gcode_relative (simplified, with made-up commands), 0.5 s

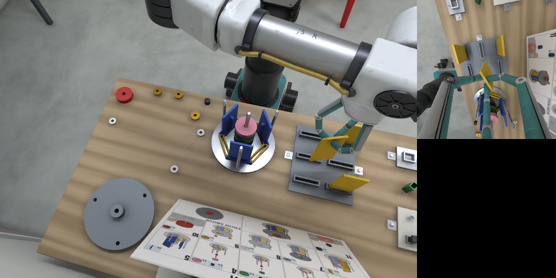R 452 230 162, 0 1 -100, 83 -55 0, 10, tips 0 -12 199, 7 5 196, -11 8 200. Camera 782 75 738, -37 -17 -91, -35 94 -3

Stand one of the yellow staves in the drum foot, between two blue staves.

G91 G1 X25.8 Y-105.3 Z-17.2 A-0.1 B-0.3 C29.6 S0.0
